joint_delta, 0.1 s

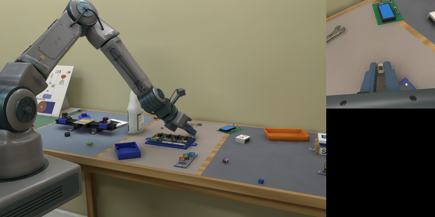R joints -14 49 -40 116 154 31 50, 644 -206 22, 70 -30 -65, -39 -92 0, 12. Torso joints 408. Base. Camera -357 -737 382, 81 53 -23, 55 -84 -1

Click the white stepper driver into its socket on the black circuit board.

R526445512524443507506488 B500500500
